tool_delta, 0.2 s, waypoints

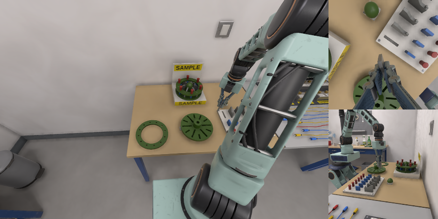R 330 535 497, 1 100 0, 80 0 -60, 7. Base. Camera 1463, 0 76 65, 100 0 0

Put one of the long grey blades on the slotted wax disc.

R479480499500498541494 B500500500
